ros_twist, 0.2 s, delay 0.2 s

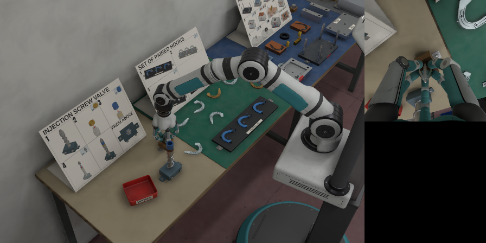R 675 156 56, 0 0 -100, -99 11 0, 27, tips 0 -22 146, 21 -7 146, 13 17 146, -13 17 146, -20 -7 146. Base. Camera -34 1264 1512, 34 -61 -72, -87 -49 0

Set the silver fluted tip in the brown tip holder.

twist: {linear: {x: 0.000, y: 0.000, z: 0.000}, angular: {x: 0.00, y: 0.00, z: 0.00}}
gripper: {position: 0.042}
thumb: {thumb_x: 0.000, thumb_y: -0.037, thumb_z: 0.002}
index: {index_x: 0.037, index_y: -0.015, index_z: 0.003}
middle: {middle_x: 0.027, middle_y: 0.030, middle_z: 0.002}
ring: {ring_x: -0.026, ring_y: 0.031, ring_z: 0.003}
little: {little_x: -0.037, little_y: -0.015, little_z: 0.003}
cmd_vel: {linear: {x: 0.000, y: 0.000}, angular: {z: 0.00}}
